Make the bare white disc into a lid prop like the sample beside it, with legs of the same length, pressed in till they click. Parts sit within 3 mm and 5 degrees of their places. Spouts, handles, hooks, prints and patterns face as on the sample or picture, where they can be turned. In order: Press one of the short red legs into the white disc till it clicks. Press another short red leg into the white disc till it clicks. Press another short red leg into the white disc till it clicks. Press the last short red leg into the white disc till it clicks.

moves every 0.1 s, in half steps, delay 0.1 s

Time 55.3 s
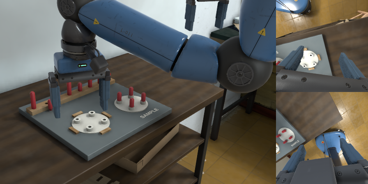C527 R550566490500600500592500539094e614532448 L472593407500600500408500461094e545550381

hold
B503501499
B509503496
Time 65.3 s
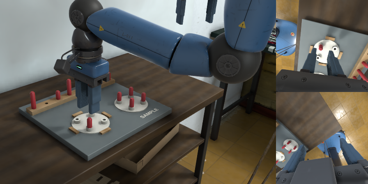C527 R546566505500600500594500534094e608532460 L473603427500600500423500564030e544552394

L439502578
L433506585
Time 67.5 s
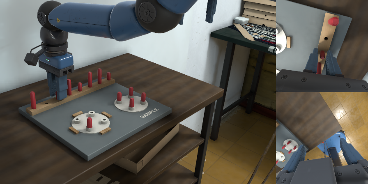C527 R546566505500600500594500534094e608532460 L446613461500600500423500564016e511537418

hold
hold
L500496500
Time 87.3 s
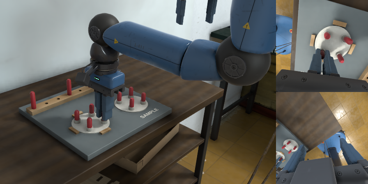C527 R546566505500600500594500534094e608532460 L482613436500600500423500564011e549552392

hold
hold
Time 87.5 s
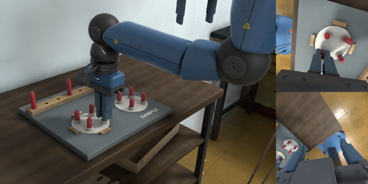C527 R546566505500600500594500534094e607532460 L482613436500600500423500564011e549552392

L499504498499500498519
hold
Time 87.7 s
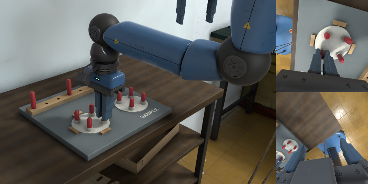C527 R546566505500600500594500534094e607532460 L482613436500600500423500564011e549552392

hold
hold
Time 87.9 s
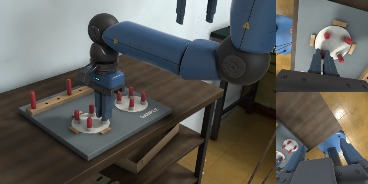C527 R546566505500600500594500534094e608532460 L482613436500600500423500564011e549552392

hold
hold
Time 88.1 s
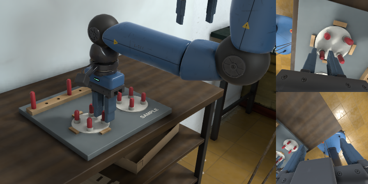C527 R546566505500600500594500534094e608532460 L482614436500600500423500564030e549552392

L502496499
L503486501
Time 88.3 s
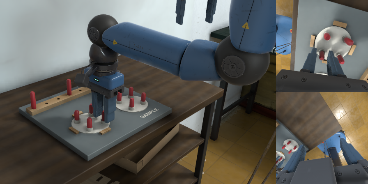C527 R546566505500600500594500534094e608532460 L482614436501600500423500564030e549552392

L503474501500500500540
L500454500500500500540
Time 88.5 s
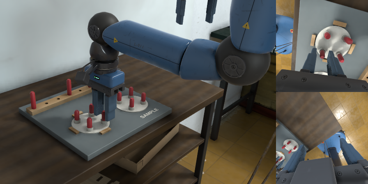C527 R546566505500600500594500534094e608532460 L482612436500600500423500564030e549552392

L499436498500500500540
L500428500500500500540
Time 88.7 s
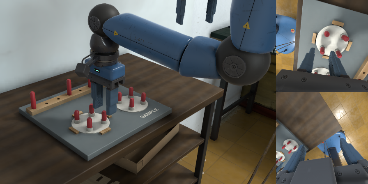C527 R546566505500600500594500534094e608532460 L482606436500600500423500564046e549552392

L500430500500500500540
L500446500500500500526
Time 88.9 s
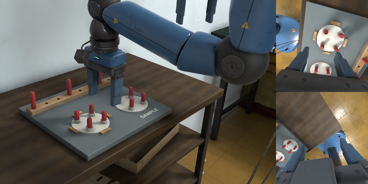C527 R546566505500600500594500534094e608532460 L482598436500600500423500564070e548552392

L500466500
L500484500
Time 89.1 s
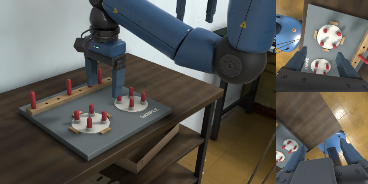C527 R546566505500600500594500534094e608532460 L482593436500600500423500564084e547552393

L500496500
hold
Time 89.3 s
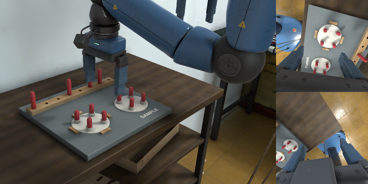C527 R546566505500600500594500534094e608532460 L482591436500600500423500564093e547552393

hold
hold
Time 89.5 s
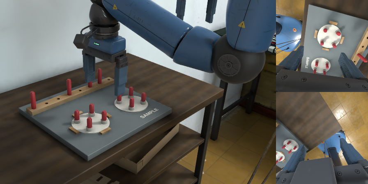C527 R546566505500600500594500534094e608532460 L482591436500600500423500564093e547552393

hold
hold
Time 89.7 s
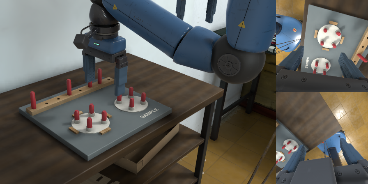C527 R546566505500600500594500534094e608532460 L482591436500600500423500564093e547552393

hold
hold
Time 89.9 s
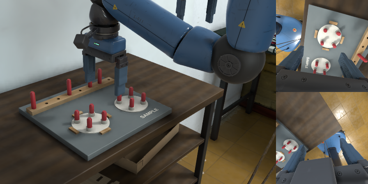C527 R546566505500600500594500534094e608532460 L482591436500600500423500564093e547552393

done
